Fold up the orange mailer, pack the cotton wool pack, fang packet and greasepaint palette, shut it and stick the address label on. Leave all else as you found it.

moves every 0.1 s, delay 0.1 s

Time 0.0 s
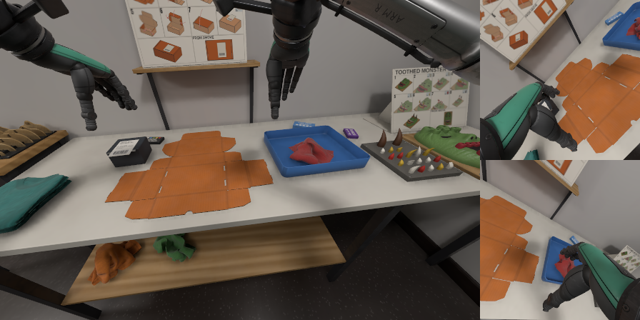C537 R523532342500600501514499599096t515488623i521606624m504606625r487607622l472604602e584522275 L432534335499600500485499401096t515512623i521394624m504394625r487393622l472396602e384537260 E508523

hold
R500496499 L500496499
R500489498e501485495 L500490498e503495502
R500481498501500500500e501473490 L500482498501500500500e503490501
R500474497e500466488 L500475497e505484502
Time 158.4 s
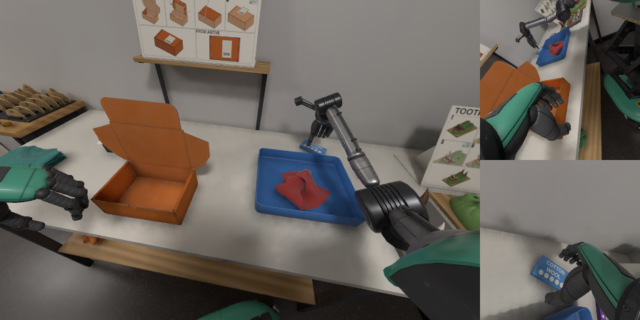C543 R593603395500600499565501576082t515499624i521595625m504595625r487596621l473593608e586574293 L422577282500600500410500456042t515481624i521425625m504425625r487424621l473423610e386567203 E483535

hold
hold
R500499500
R500501501t500503500i500498500m500497500r500497500l500501500
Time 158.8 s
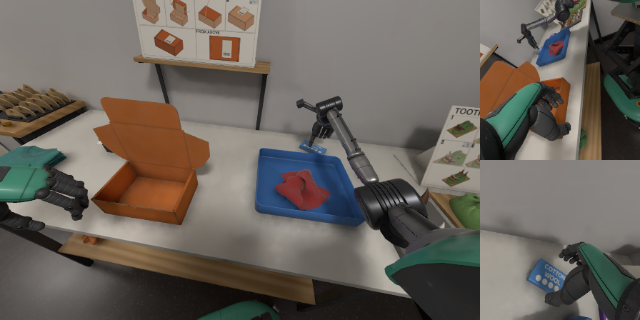C543 R594605396500600500565500576082t515499624i521595625m504595625r487596621l473593608e586574294 L422577282500600500410500456042t515481624i521425625m504425625r487424621l473423610e386567203 E483535

R501513501500501500500t500507501i500497501m500499500
R502524501t500502500i500498500m500498500
R501526501500501500500m500499500
R501520501
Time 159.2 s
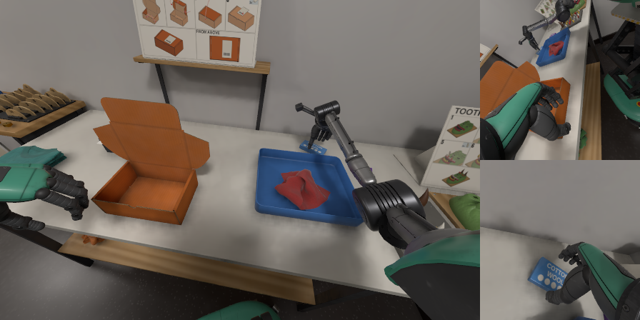C543 R595612397500600500565500576075t516503624i521592626m504593625r487593621l473594607e585576293 L422577282500600500410500456042t515481624i521425625m504425625r487424621l473423610e386567203 E483535

R500512500
hold
R500500499
hold
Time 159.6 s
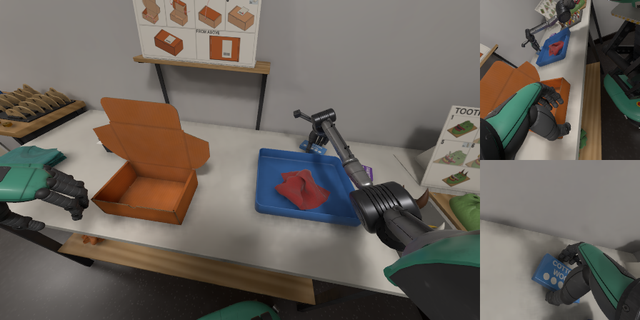C543 R595616397500600500566500575077t515501624i521592625m504593625r487593621l473594607e585576293 L422577282500600500410500456042t515481624i521425625m504425625r487424621l473423610e386567203 E483535

Rt500505500i500497500m500497500r500497500l500499501
Rt500507500i500494500m500495500r500495500l500497501
Rt500507500m500495500r500495500l500496502
Rt500506500i500494500m500495500r500495500l500494501
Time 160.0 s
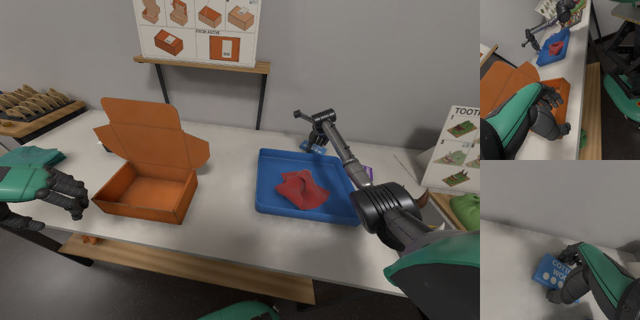C543 R595616397500600500566500575066t516507624i521587625m504589625r487588621l473590609e585576293 L422577282500600500410500456042t515481624i521425625m504425625r487424621l473423610e386567203 E483535

Rt499506500i500494500m500495500r500495500
Rt499506500i500495500m500495500r500495500l500496500
Ri500495500m500495500r500495500l499496500
Rt500499500i501500500m500495500r500495500l499496500
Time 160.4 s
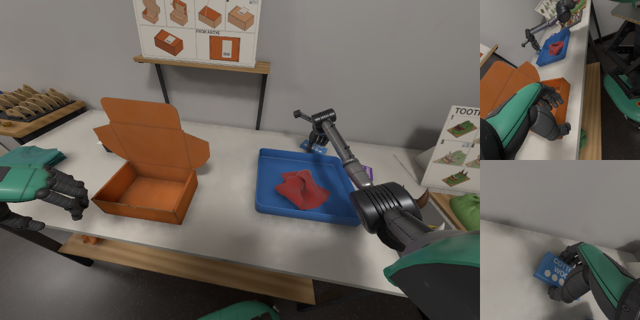C543 R595616397500600500566500575056t515512624i521582625m504583625r487583621l473584609e585576293 L422577282500600500410500456042t515481624i521425625m504425625r487424621l473423610e386567203 E483535

Rm500495500r500495500l500496500
Rt501506500i500498500m499500500l500497500
Rt501516499i499493500m500500499
Rt501524497i499489499m500498499r500499500
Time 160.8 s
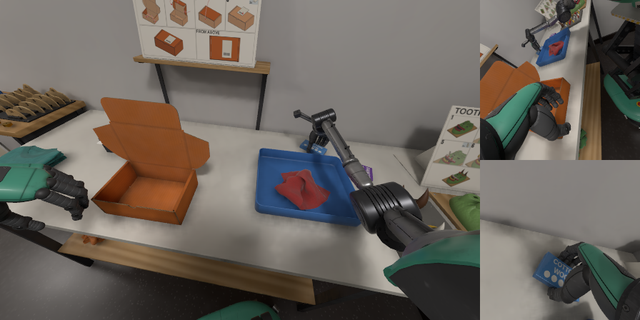C543 R595616397500600500566500575054t516512624i521581625m504581625r487580622l472580609e585576293 L422577282500600500410500456042t515481624i521425625m504425625r487424621l473423610e386567203 E483535

Rm501495499l500499500
Rt500521497i500488499m500493500r501497500l500498500
R500498500t499520497i500487499m500493499
R500488500m500494499
R499476499
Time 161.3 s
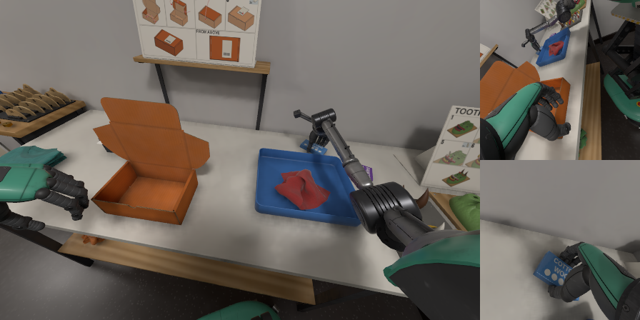C543 R595615397500600500566500575052t515514624i521581626m504581625r487580622l472578609e585576293 L422577282500600500410500456042t515481624i521425625m504425625r487424621l473423610e386567203 E483535

R497463497
R493455493e507491503
R481456483e508497499
R468462473
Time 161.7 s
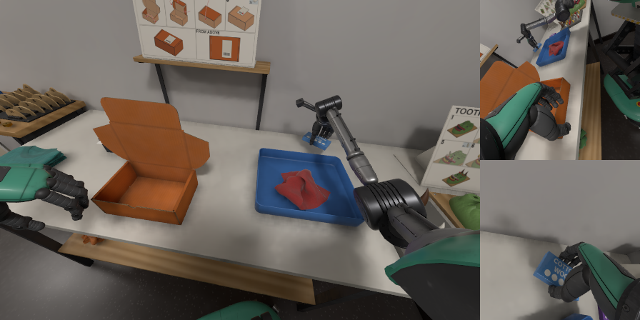C543 R593599395500600501566499575052t515514624i521581626m504581625r488580622l472578609e588574293 L422577282500600500410500456042t515481624i521425625m504425625r487424621l473423610e386567203 E483535

R461469466499498500500
R459474463499495501500
R457483461499488501500
R455490459499482500500
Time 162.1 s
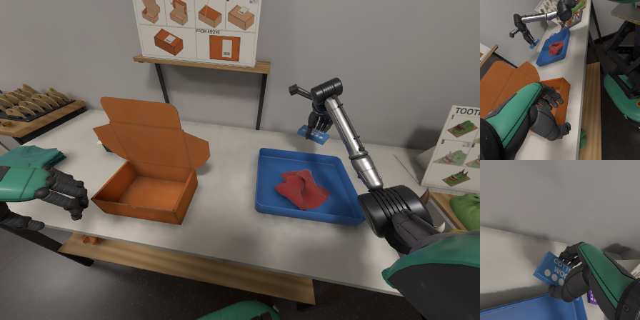C543 R576586380500600502562499579052t515514624i521581626m504581625r488580622l472578609e589579288 L423576282500600500410500456042t515481624i521425625m504425625r487424621l473423610e386567203 E483535

R454495458498479500500
R453497458498479501500
R453498459499478501500e502511488
R454499458499478500500e501509490
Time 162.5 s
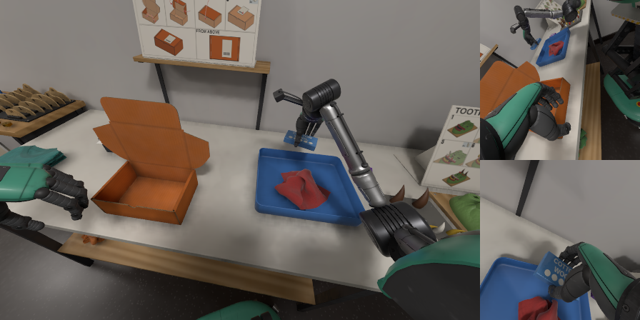C543 R556584363500600501536499593052t515514624i521581626m504581625r488580622l472578609e590584282 L423576282500600500410500456042t515481624i521425625m504425625r487424621l473423610e386567203 E483535

R454498458498478500500e497509492
R453498458498479501500e493508495 L500499500
R453498458499479501500
R454498458499478501500
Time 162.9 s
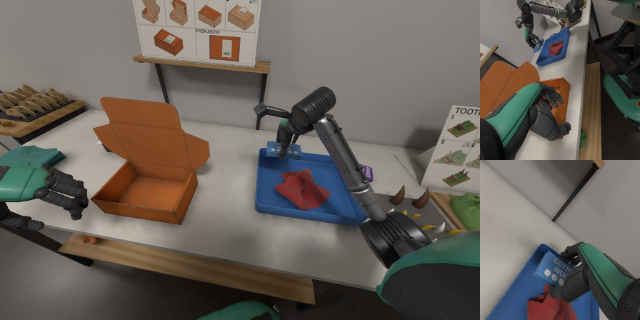C543 R537583345500600501505499600052t515514624i521581626m504581625r488580622l472578609e588588280 L422576282500600500410500456042t515481624i521425625m504425625r487424621l473423610e386567203 E483535

R454498458499478500500
R454498459498479500500
R453497459496479499500t498521496i500489498r500497499e489492517
R452498459493478498500e495478528
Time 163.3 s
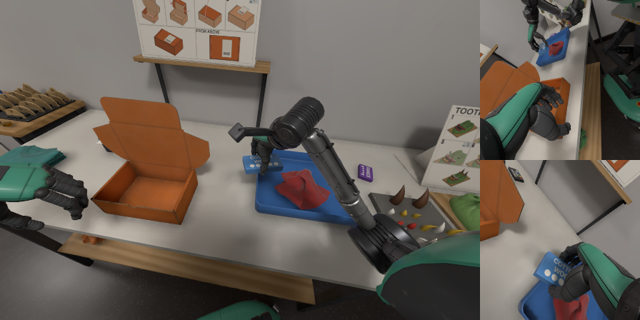C543 R517582328501600500474501597052t515514624i521581626m504581625r488580622l472578609e583588283 L422576282500600500410500456042t515481624i521425625m504425625r487424621l473423610e386567203 E483535

R453498461494478498500e495472530
R452499464497478500500e492471528
R447501474501478503500e489475524
R443503486503477506500e480488517
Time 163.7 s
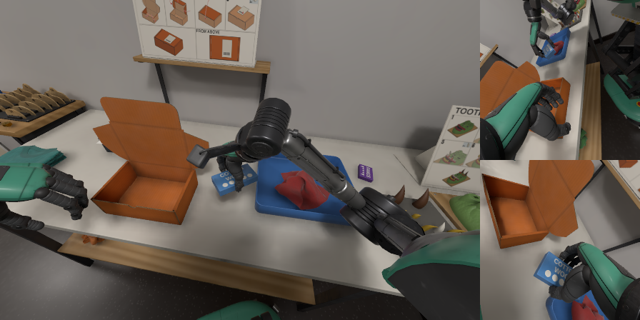C543 R497581312505600496445506583052t514514624i521580625m504581625r487581621l472578609e579577295 L422576282500600500410500456042t515481624i521425625m504425625r487424621l473423610e386567203 E483535

R441504499502477505500t501521497i500489499r500497500e469497512
R440506508501478503500e462499510
R439506512500479502500
R439506513500479502500
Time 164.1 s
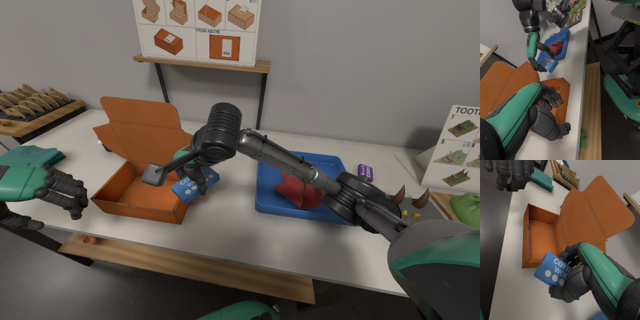C543 R472583312501600500421501561052t514514624i521580625m504581625r487581622l472578609e563575300 L423576282500600500410500456042t515481624i521425625m504425625r487424621l473423610e386567203 E483535

R439505513500479502500
R439505513500479502500
R442505512500480502500
R446505511501482502500
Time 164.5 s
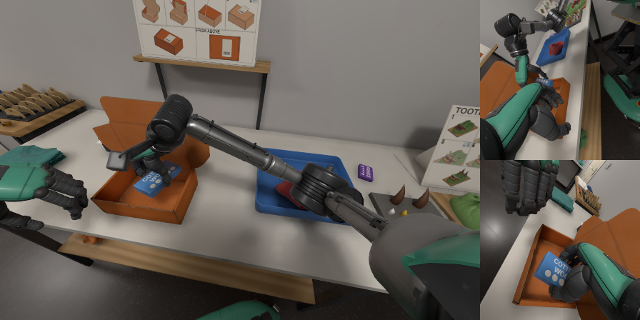C543 R446585317501600499406501533052t514514624i521580625m504581625r487581622l472578609e543570301 L423576282500600500410500456042t515481624i521425625m504425625r487424621l473423610e386567203 E483535

R455504510501485502500
R466503507501489501500e472483497
R482502504501494501500e486487500
R494500502
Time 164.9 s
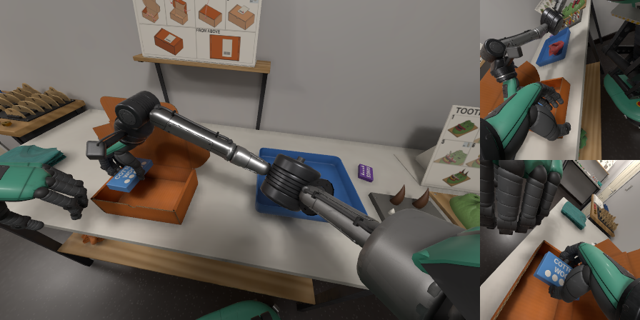C543 R429587321501600500401501514052t514514624i521580625m504581625r487581622l472578609e531563300 L423576282500600500410500456042t515481624i521425625m504425625r487424621l473423610e386567203 E483535

hold
R500500500500500501500
R499502501500500501500
R497514504
